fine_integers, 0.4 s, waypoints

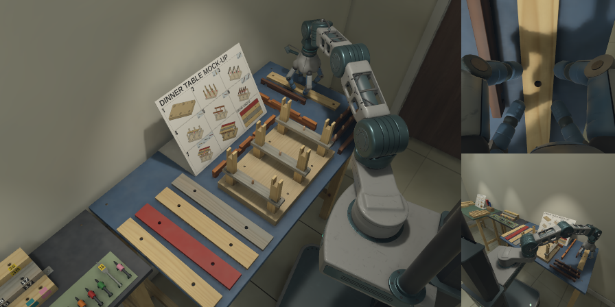R 479 -556 855, 0 0 -100, -83 -56 0, 60, tips 0 -39 157, 40 0 157, 0 39 157, -39 0 158. Base. Camera 162 686 1881, 30 -57 -76, -88 -47 0
47895,-55584,85495,-27750,14712,-19,5968,0,-3923,15708,3979,0,15732,0,3945,15720,-3934,0,15772,0,0,0

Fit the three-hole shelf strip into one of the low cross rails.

47957,-55632,84445,-27754,14716,-38,6001,0,-3919,15710,4044,0,15733,0,3941,15726,-3995,0,15696,2,1,3
